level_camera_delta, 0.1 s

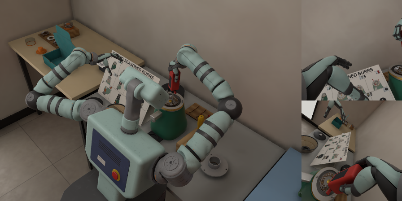R 119 809 1104, 4 100 -1, -34 2 94, 36, tips 16 13 104, 18 61 105, 4 62 105. L -173 835 1226, 62 78 -4, -51 37 -78, 81, tips 13 10 103, 18 -89 104, 3 -89 105. Base. Camera 1193, 1 66 76, 100 -1 0

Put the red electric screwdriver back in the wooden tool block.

R500505500499500500485t503534489i499478494m500490497 L500500500t500500500 B500500500
